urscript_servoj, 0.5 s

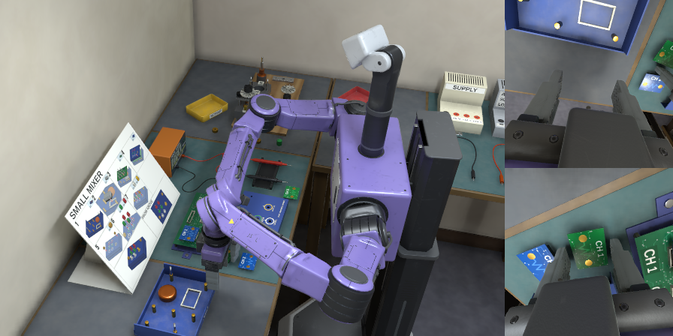R joints 101 -8 81 76 -46 -100 43, 419 152 24, 0 0 -100, 94 -35 0, 54. L joints 160 67 33 119 -31 -109 66, 414 317 131, 0 0 -100, -14 -99 0, 66. Torso joints 603. Base. Camera 276 1250 1246, 5 -77 -64, -100 -9 3
servoj([1.7627, -0.1476, 1.4179, 1.3251, -0.8077, -1.7371, 0.7590]) # right
rq_move(110) # right
servoj([2.7925, 1.1720, 0.5820, 2.0720, -0.5371, -1.8979, 1.1481]) # left
rq_move(77) # left
set_torso([0.603])
set_base([0.000, 0.000, 0.0000])

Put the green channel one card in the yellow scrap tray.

servoj([1.7492, -0.1502, 1.4090, 1.3250, -0.8256, -1.7224, 0.7549]) # right
set_base([0.000, 0.000, -0.0002])
